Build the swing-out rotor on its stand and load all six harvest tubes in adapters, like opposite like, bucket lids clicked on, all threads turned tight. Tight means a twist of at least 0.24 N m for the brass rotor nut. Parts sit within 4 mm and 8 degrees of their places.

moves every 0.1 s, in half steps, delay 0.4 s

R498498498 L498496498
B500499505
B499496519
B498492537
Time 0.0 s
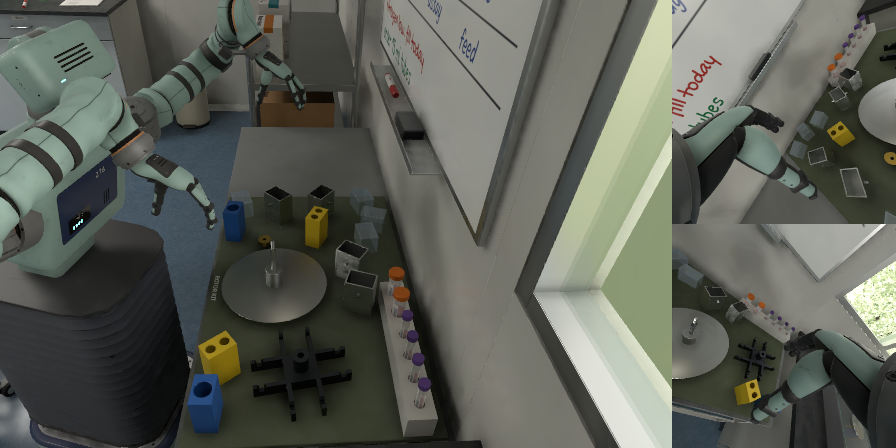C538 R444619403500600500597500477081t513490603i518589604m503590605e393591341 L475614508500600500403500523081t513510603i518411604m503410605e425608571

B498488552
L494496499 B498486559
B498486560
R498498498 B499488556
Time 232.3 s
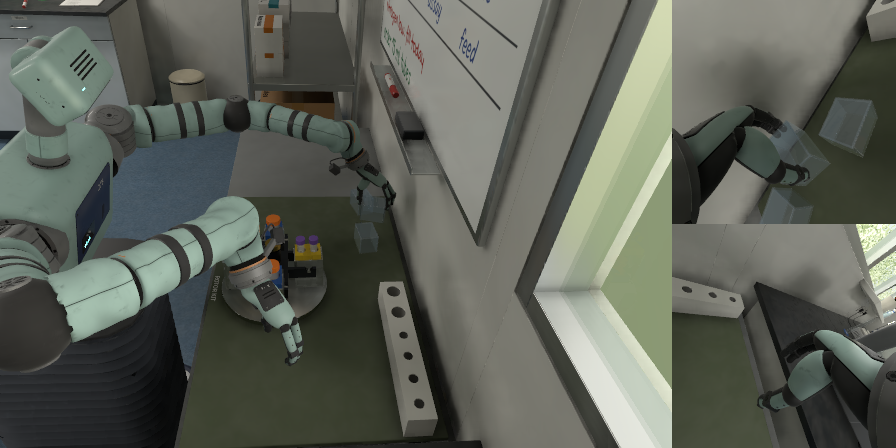C538 R486654368500600500562500422060t512503605i517575605m503575605e426596327 L534677502500600500403500523059t513494604i517423606m503423605e443632533

L441450420500488502500e504456480
L440452418500488500500e507454473
L438456418500488500500
L438460418500488502500
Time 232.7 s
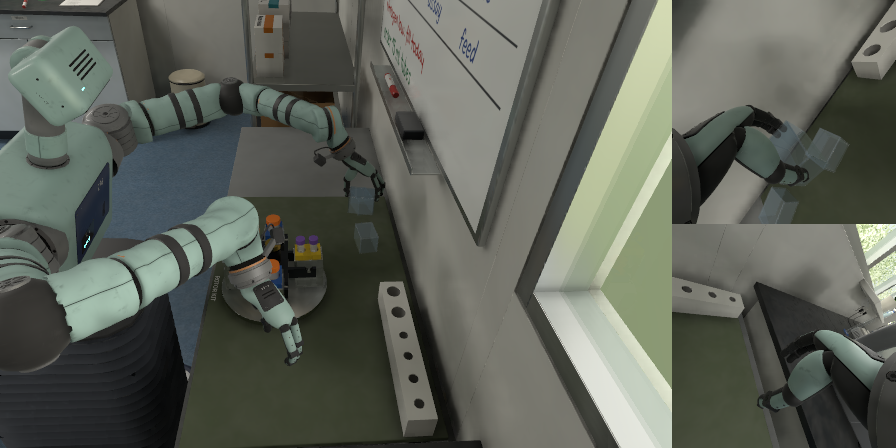C538 R486654367500600500562500422060t512503605i517575605m503575605e426596327 L524663487501600500401501514059t512494604i517423606m503423605e441622536

L440464416500488502500
L440468416500488502500
L440476418498490500500
L443488426498490500500
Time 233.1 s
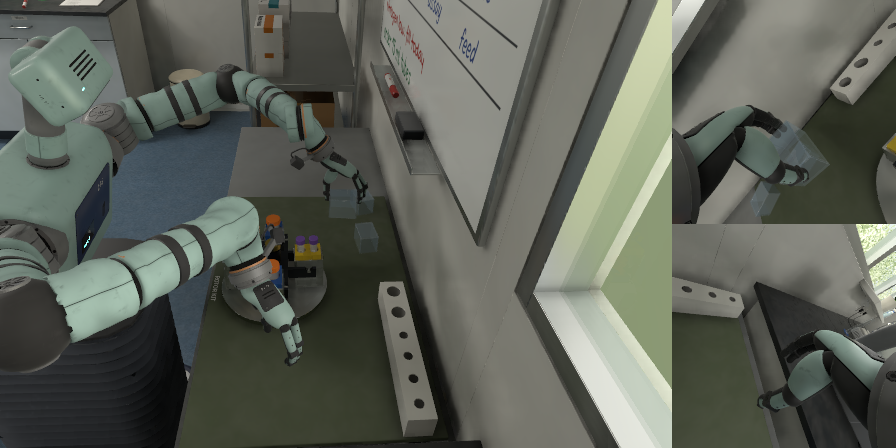C538 R486654367500600500562500422060t512503605i517575605m503575605e426596327 L511653469501600501400501505059t512494604i517423606m503423605e441611531

L459502448500492500500
L477514472500496502500
L489512489
L494504497
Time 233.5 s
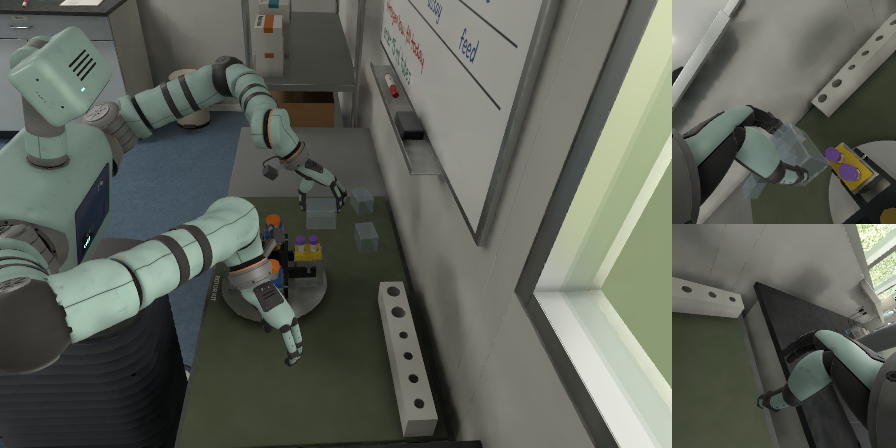C538 R486654367500600500562500422060t512503605i517575605m503575605e426596327 L499648450501600500400501496059t512494604i517423606m503423605e443603520

hold
hold
hold
L498498502500498500500
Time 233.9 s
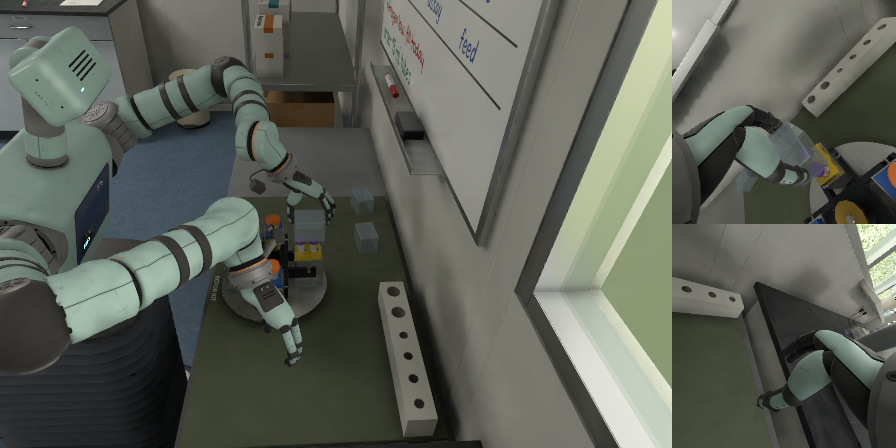C538 R486654367500600500562500422060t512503605i517575605m503575605e426596327 L494651444500600500400500493059t512494604i517423606m503423605e445601513

hold
L496498504
L491500505
L494506503
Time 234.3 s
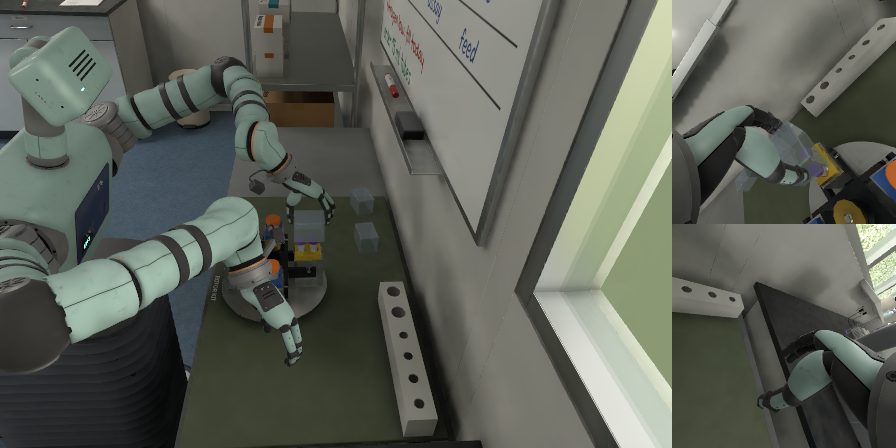C538 R486654367500600500562500422060t512503605i517575605m503575605e426596327 L494651444500600500400500493059t512494604i517423606m503423605e445601513

L496512504
L498522502t502471495i500519499
L498528502
L498526502
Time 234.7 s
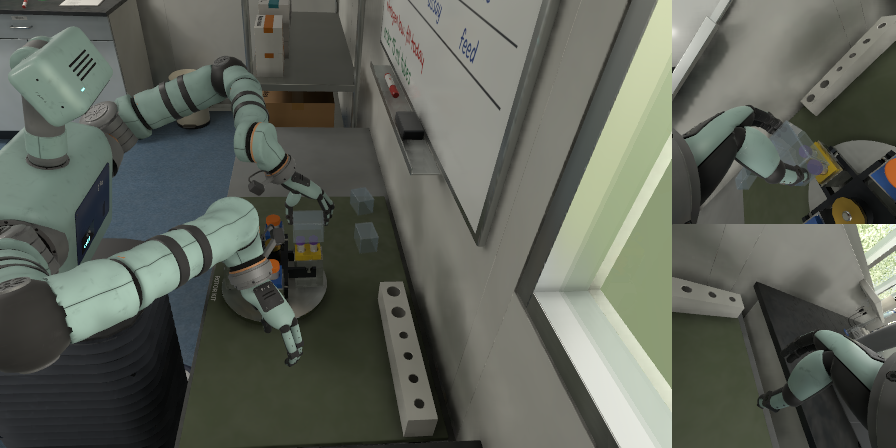C538 R486654367500600500562500422060t512503605i517575605m503575605e426596327 L493651444500600500400500492059t512494604i517423606m503423605e445601513

L498518502
L496510502
L496504502
hold
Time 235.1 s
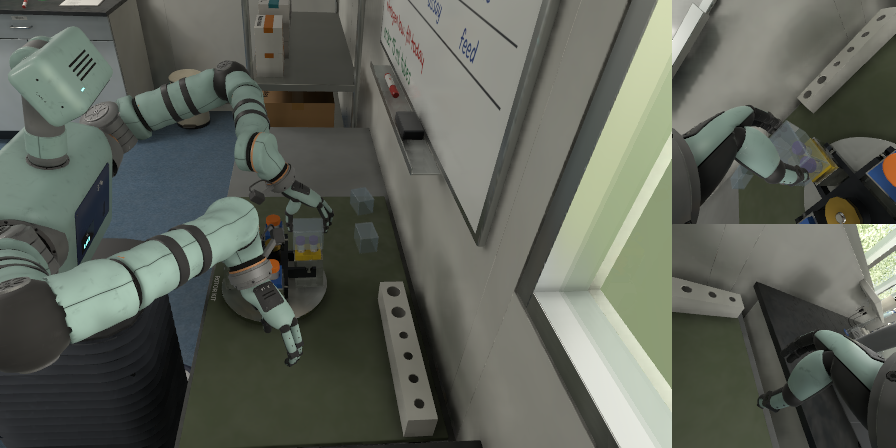C538 R486654367500600500562500422060t512503605i517575605m503575605e426596327 L493657445499600501400500492059t512494604i518423605m503423605e445603514

hold
hold
hold
hold
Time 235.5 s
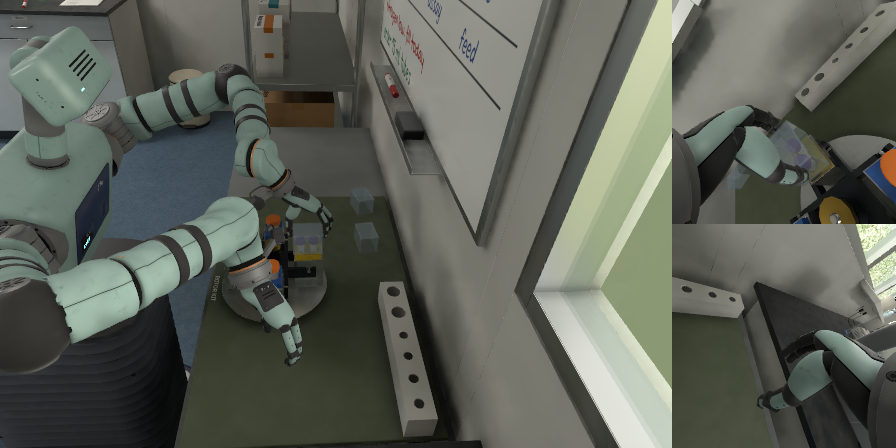C538 R486654367500600500562500422060t512503605i517575605m503575605e426596327 L493660445500600500400500492059t512494604i518423605m503423605e446605514

L500498504
hold
L498496502
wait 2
L496498500
L496500500502502500500t503471495
L498504502
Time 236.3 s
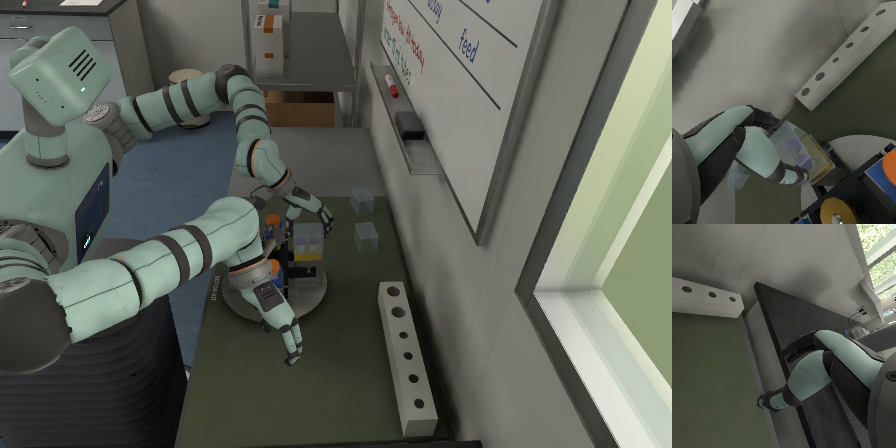C538 R486654367500600500562500422060t512503605i517575605m503575605e426596327 L493660445499600500400500492059t512494604i518423605m503423605e446605514

L498508502
L498510502
L500510502
L500510502
L500512502
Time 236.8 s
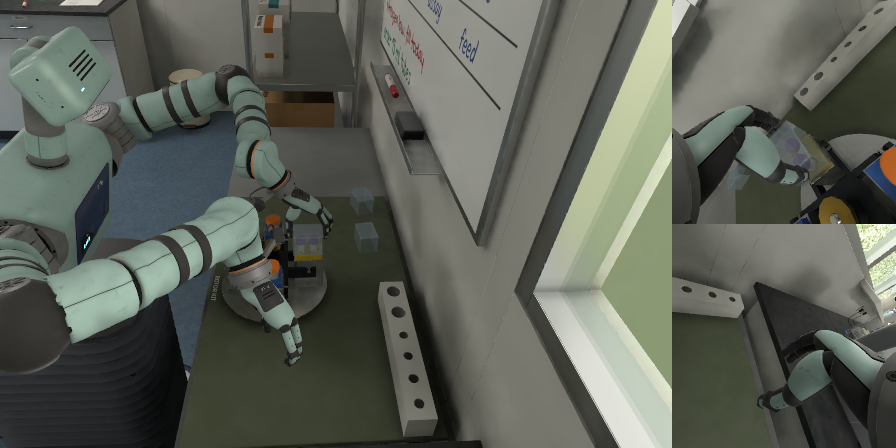C538 R486654367500600500562500422060t512503605i517575605m503575605e426596327 L493661445499600501400499493059t513494604i518423605m503423605e446606513

L498512502
L498518502
L498524502
L498530502
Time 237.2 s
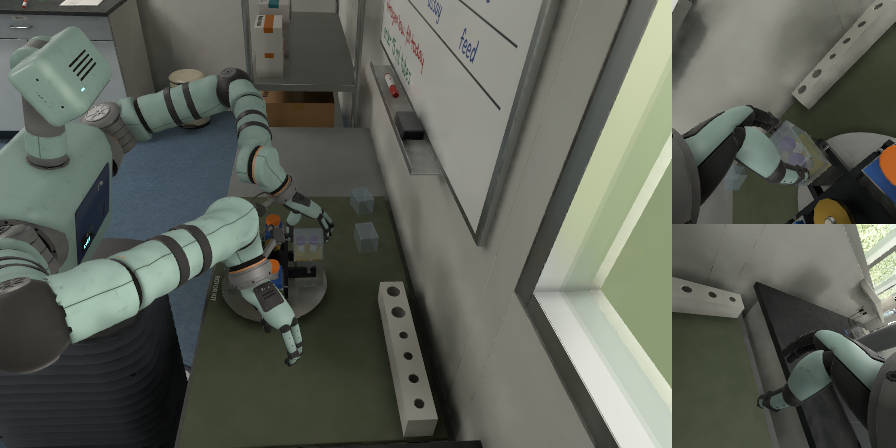C538 R486654367500600500562500422060t512503605i517575605m503575605e426596327 L494664445499600501400499493059t513495604i518423605m503423605e447607513

L500530502
L500522502
L498510502
L498498502
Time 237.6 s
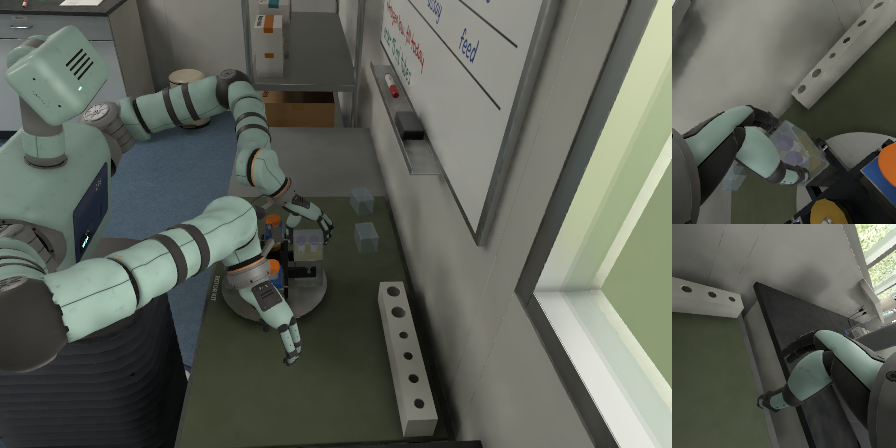C538 R485654367500600500562500422060t512503605i517575605m503575605e426596327 L494665444500600501400501493059t513495604i518423605m503423605e447608513

L498492502
L496484502
L494478501
L492478501
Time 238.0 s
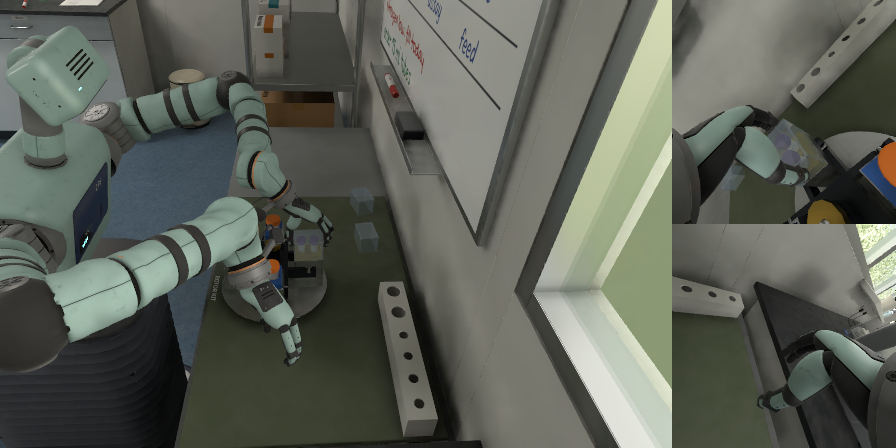C538 R486654367500600500562500422060t512503605i517575605m503575605e426597327 L494666445500600501400500493059t513495604i518423605m503423605e447609513

L494484501
hold
hold
L498494502
